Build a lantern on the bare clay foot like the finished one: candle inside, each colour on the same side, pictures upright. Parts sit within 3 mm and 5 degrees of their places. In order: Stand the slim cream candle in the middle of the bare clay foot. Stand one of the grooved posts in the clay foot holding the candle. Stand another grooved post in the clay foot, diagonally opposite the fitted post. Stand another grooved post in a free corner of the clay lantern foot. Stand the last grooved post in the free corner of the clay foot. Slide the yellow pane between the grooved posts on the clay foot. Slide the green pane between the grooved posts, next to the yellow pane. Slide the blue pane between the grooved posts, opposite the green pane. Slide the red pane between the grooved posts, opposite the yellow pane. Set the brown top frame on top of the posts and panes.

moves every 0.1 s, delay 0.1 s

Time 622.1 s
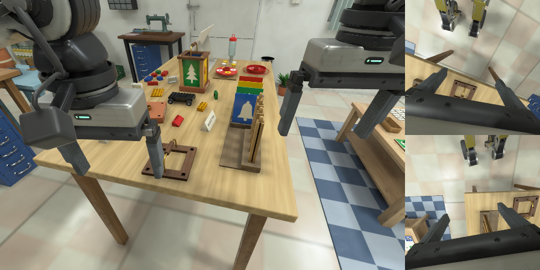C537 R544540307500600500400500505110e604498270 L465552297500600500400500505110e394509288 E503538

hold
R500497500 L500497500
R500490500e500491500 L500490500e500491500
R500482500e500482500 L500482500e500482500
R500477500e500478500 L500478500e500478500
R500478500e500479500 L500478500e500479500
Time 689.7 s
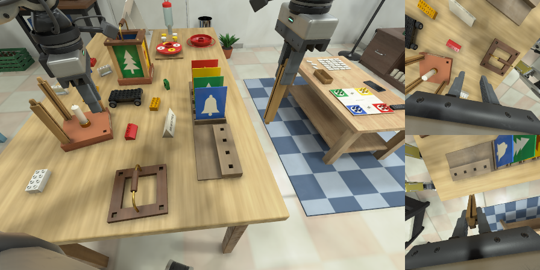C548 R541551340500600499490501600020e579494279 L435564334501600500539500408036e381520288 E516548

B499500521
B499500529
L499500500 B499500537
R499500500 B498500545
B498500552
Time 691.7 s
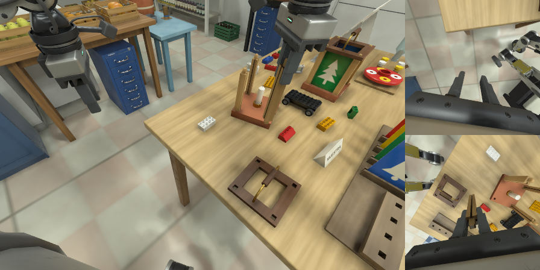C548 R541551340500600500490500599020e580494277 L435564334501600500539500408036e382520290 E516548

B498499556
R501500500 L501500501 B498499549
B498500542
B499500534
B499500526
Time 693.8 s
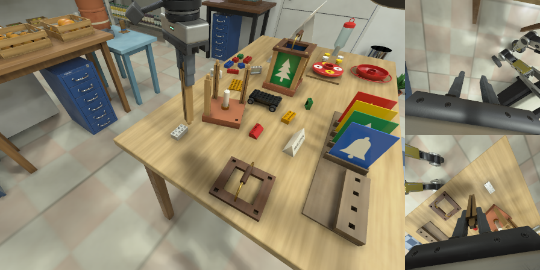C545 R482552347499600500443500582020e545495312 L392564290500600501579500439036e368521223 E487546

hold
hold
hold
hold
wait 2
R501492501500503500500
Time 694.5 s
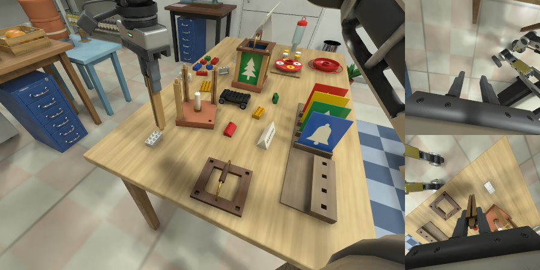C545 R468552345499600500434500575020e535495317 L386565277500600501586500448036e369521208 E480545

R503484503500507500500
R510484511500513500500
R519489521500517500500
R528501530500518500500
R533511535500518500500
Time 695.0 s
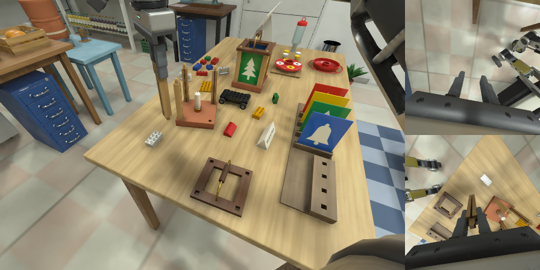C545 R474546351499600500451500587020e537493317 L386565278500600501586500448036e369521208 E480545

R535516538500519499500
R535516539500519499500
R535516538501518500500
R535517537501518500500
R533519535500519500500
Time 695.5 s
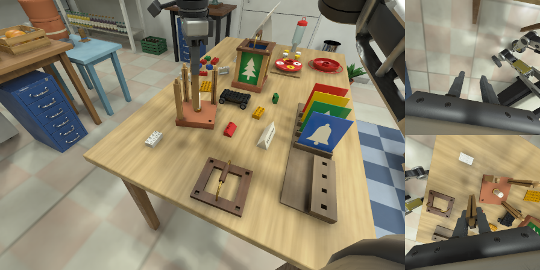C545 R491554369500600500481500598020e544500320 L386565277500600501586500448036e369521208 E480545

R528523530500518499500
R519526520501516499500
R509527511501513500500
R503523504501508500500e500507502
R501517501
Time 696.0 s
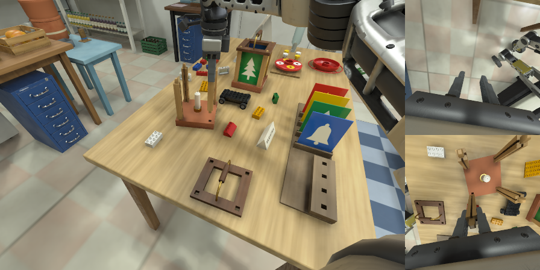C545 R504568383500600500514500599020e545509323 L386565277500600501586500448036e369521208 E480545

R500508500500500500500
R500503500
hold
hold
hold
R499506499
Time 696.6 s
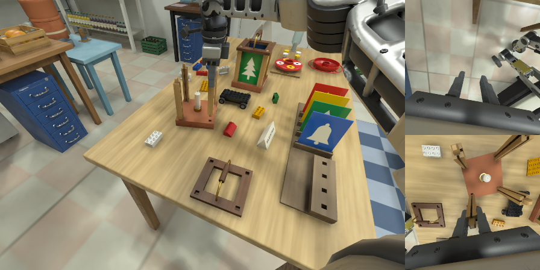C545 R504571383500600500515500599020e545510324 L386564278500600501586500448036e369521208 E480545

R499512499
R500516500
R500516500
R500515500
R501512500
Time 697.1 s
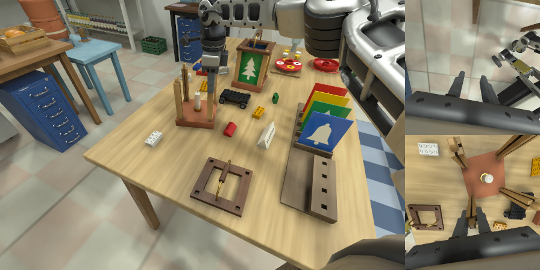C545 R504577383500600500515500599020e545513324 L386564277500600501586500448036e369521208 E480545

R501507500
R500503500
hold
hold
R500502500499500500516
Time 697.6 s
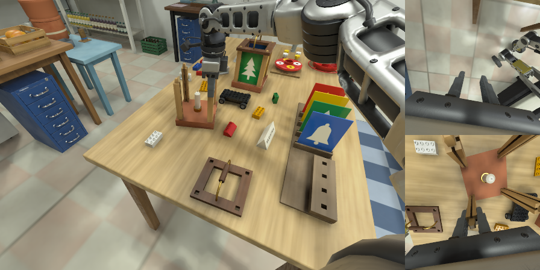C545 R504580383500600500515500599020e545514325 L386564278500600501586500448036e369521208 E480545

hold
hold
hold
hold
hold
hold
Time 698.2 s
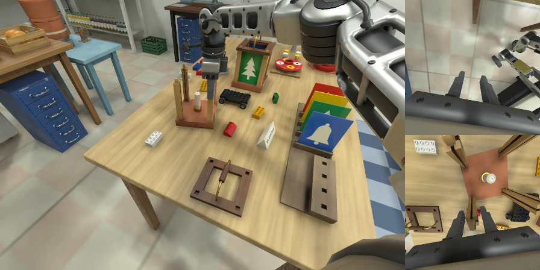C545 R504581383500600499515501599036e545515325 L386564277500600501586500448036e369521208 E480545

R500499500
hold
hold
hold
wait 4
R500491500
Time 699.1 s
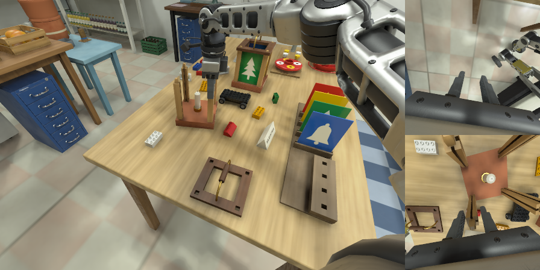C545 R504581383500600499515501599036e545515325 L386564277500600501586500448036e369521208 E480545

R500481500
R503473500501501501500
R508472499
R522481499501502503500
R535493498501503505500
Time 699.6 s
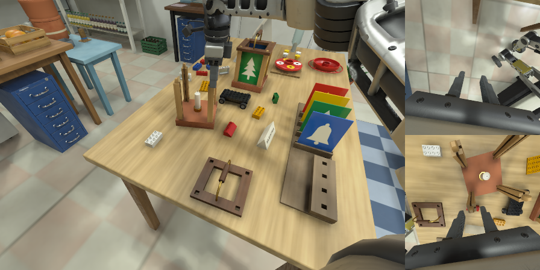C545 R507569383499600501516500599036e547510324 L386564277500600501586500448036e369521208 E480545

R546500497502504506500
R550502497502504506497e554495486
R551501496502504507500
R551501496502504507500
R552501497502505507500
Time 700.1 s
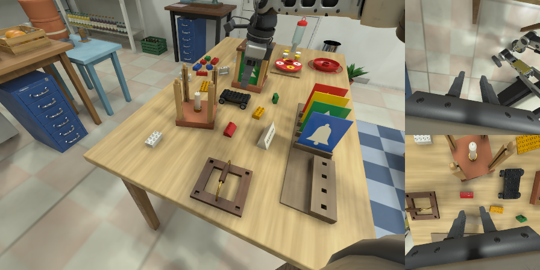C545 R532569381487599505523498597033e574507318 L386565277500600501586500448036e369521208 E480545

R552501497502504507500
R552501497502504507500
R552501497501505507497
R552501497501505507500
R551501497501504507497
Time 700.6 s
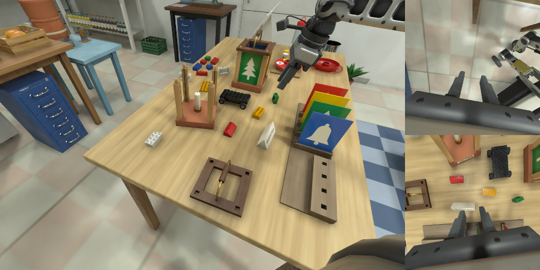C545 R561570379474596510532499595029e596513306 L386565277500600501586500448036e369521208 E480545

R551501496501504507500
R552501496501504507500e515508484
R552501497501504508500e510506488
R552501497501504508500e506507493
R551501497501504507500e501505499
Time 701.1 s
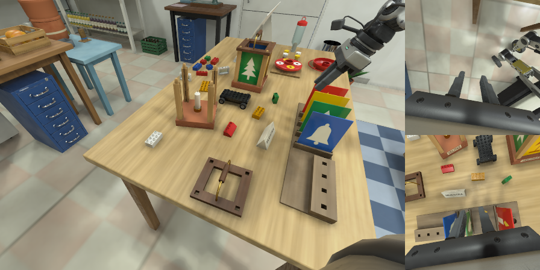C545 R589570377461591515539502592028e606518298 L386565277500600501586500448036e369521208 E480545

R547501497501504506497
R534503499501503505500
R521507501500502503500
R507512502500501501500
R497514503
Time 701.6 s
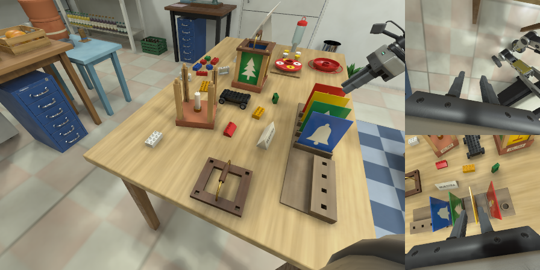C545 R608572377453587518544505590025e603521301 L386565277500600501586500448036e369521208 E480545

R496509502
hold
hold
hold
hold
R496506501
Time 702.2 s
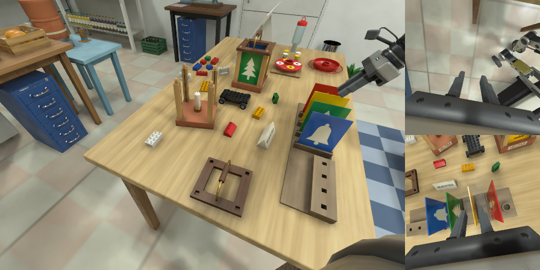C545 R607575377454587519544504590025e603523301 L386565277500600501586500448036e369521208 E480545

R493513502499500501500
R490520504
R489522505
R490518503
R494511502
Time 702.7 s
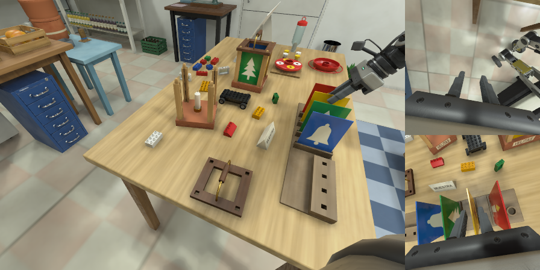C545 R602584379453586518544505590025e602525303 L386565277500600501586500448036e369521208 E480545

R497505501
hold
hold
R501500500500500500475
hold
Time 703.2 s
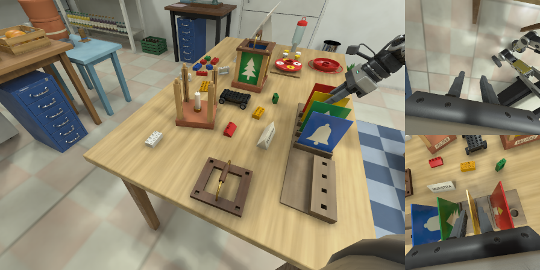C545 R601586379453586518544505590023e602526303 L386565278500600501586500448036e369521208 E480545

hold
hold
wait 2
R499492500
R499483500500501500500
R500478500500502500500
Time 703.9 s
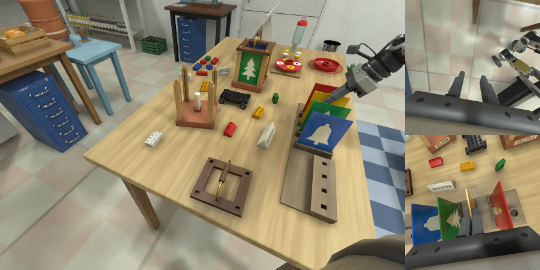C545 R601586379453586518544505590002e602526303 L386565277500600501586500448036e369521208 E480545

R499477501499503499500
R493473504498507498500
R486469507498512497500
R474471513498515497500
R463477518498516497500
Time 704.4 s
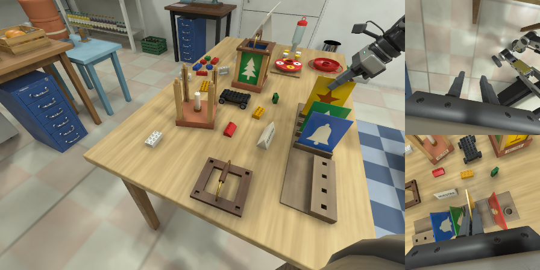C545 R598571381458588521554506584002e605520299 L386565277500600501586500448036e369521208 E480545

R457480520498516497500
R456481519498516497500
R455481517499516498500
R454481515500517498500
R455480513500517498500
